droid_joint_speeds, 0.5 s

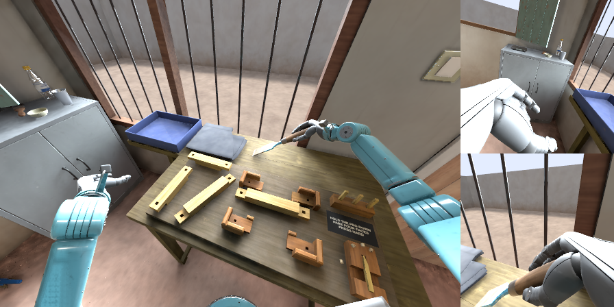R joints 44 47 -23 72 68 -42 35, 659 -387 166, 36 59 -72, 90 -43 9, 25, tips 11 22 124, 21 61 124, 3 64 125. L joints 9 17 -8 133 -21 -83 103, 507 300 189, 79 -22 -58, -26 -96 0, 31, tips 15 -15 125, 15 -79 126, 7 -43 74. Torso joints 316. Base. Head -9 43. Camera 147 -13 577, 72 -11 -68, -15 -99 0

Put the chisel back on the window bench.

[-0.17, -0.03, 0.16, -0.14, 0.39, 0.15, -0.36, 0.89, 0.000, 0.000, 0.000, 0.000, 0.000, 0.000, 0.000, 0.000, 0.000, 0.00, 0.00, 0.00, 0.00, 0.00, 0.00, 0.00, 0.67, 0.000, 0.000, 0.000, 0.000, 0.000, 0.000, 0.000, 0.000, 0.000, 0.000, 0.000, 0.000, 0.000, 0.00, 0.00]
